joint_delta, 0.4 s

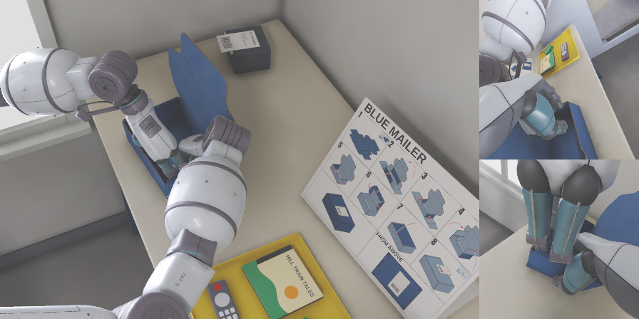R joints 63 20 -60 70 77 -68 -45, 725 20 30, -7 -7 -99, 14 99 -8, 4, tips 21 43 152, 27 66 154, 5 68 153. L joints 52 31 -47 101 59 -75 -39, 661 53 114, 21 15 -97, -13 98 12, 30, tips 21 -33 153, 30 -83 155, 6 -83 154. Torso joints 553. Base. Camera 300 -715 1141, 38 50 -77, 80 -61 0

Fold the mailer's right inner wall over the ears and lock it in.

R500498499494500500498496t503526490i501483492m501494497 L498491494485493510494501t500500501i500499500m500500500 B500500500
